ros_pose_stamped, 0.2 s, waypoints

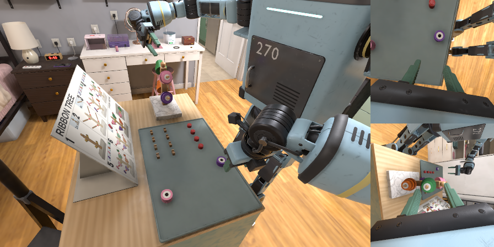R 325 -510 265, -17 87 -46, -12 45 89, 54. L 336 155 118, -9 -30 -95, -98 20 3, 54. Base. Camera 637 368 530, -39 -68 -62, -88 47 4
right_pose: {position: {x: 0.3251, y: -0.5099, z: 0.2654}, orientation: {x: 0.094, y: -0.850, z: -0.516, w: 0.040}}
right_gripper: {position: 0.0543}
left_pose: {position: {x: 0.3361, y: 0.1546, z: 0.1175}, orientation: {x: 0.625, y: -0.764, z: 0.087, w: 0.131}}
left_gripper: {position: 0.0537}
base: {forward: 0.0000, left: 0.0000, turn_left: 0.000}

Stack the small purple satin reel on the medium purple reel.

right_pose: {position: {x: 0.3251, y: -0.5098, z: 0.2650}, orientation: {x: 0.092, y: -0.851, z: -0.516, w: 0.036}}
left_pose: {position: {x: 0.3210, y: 0.1126, z: 0.0987}, orientation: {x: 0.625, y: -0.765, z: 0.086, w: 0.128}}
base: {forward: -0.0006, left: 0.0003, turn_left: 0.000}
